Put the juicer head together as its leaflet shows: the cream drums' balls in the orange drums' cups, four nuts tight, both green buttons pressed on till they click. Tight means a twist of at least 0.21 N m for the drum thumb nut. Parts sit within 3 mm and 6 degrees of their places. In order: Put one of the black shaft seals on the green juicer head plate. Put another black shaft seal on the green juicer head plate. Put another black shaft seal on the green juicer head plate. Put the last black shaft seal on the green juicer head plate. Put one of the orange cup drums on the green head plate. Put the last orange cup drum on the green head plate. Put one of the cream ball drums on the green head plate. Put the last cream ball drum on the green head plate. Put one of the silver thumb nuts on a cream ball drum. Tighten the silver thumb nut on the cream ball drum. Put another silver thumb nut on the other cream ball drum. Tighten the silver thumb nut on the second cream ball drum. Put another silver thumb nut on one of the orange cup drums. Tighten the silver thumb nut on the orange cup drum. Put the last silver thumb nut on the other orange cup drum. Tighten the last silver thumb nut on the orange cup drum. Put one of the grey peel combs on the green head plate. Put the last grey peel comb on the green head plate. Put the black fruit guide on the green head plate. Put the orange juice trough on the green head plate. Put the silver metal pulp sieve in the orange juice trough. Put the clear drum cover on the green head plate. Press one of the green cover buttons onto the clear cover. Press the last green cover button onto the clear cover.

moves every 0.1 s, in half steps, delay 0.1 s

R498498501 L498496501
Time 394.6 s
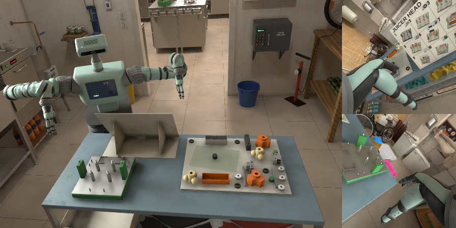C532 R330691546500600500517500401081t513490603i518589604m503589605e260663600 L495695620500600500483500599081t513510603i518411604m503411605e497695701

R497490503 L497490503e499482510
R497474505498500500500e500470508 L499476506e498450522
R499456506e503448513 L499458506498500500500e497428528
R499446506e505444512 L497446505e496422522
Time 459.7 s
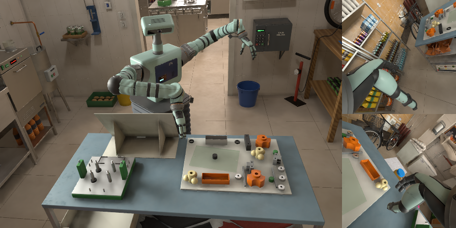C532 R499699523499600500507500400040t512513605i520566606m505565605e421643556 L613671690499600500433500574081t513510603i518411604m503411605e564657767

R485494502 B513510507
hold
hold
hold
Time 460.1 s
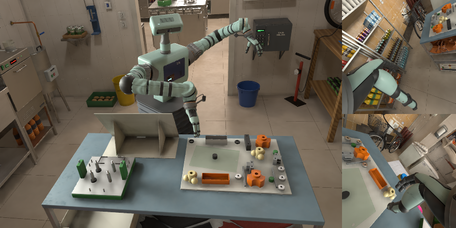C532 R511698524499600500510500401040t512513605i520566606m505565605e432643553 L620670693500600499431500572081t513510603i518411604m503411605e570657768

hold
hold
hold
hold
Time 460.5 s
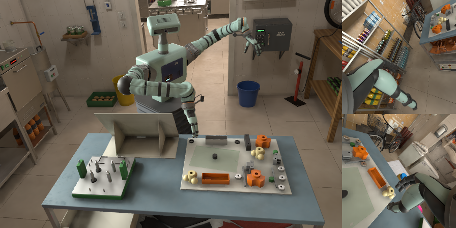C532 R509699523500600500510500400040t512513605i520566606m505565605e433643553 L619669693500600500431500572081t513510603i518411604m503411605e570657768

hold
hold
R499498502
R518508511500498500500
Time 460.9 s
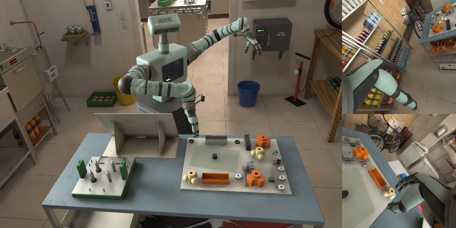C532 R509698524500600500510500400040t512513605i520566606m505565605e433643553 L619670693500600500431500572081t513510603i518411604m503411605e570657768

R537518523500496500500
R553526534500492500500
R565530542500490500500
R571534548500490500500
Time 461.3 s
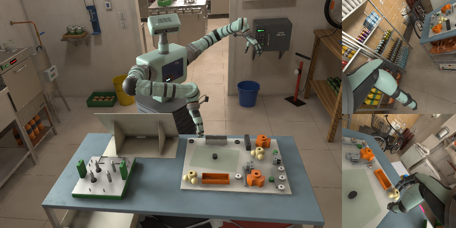C532 R517702528500600500513500401040t512513605i520566606m505565605e440645553 L619670693500600500431500572081t513510603i518411604m503411605e570657768

R573536548501490498500
R575538549501490498500
R575538549501490498500
R575536549498490499500
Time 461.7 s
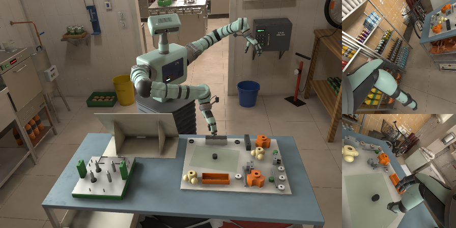C532 R534711539500600500521500402040t512513605i520566606m505565605e456650554 L619670693500600500431500572081t513510603i518411604m503411605e570657768

R575536549498490499500
R575538549501490498500
R573538548501490498500e575526536
R570536545499490498500
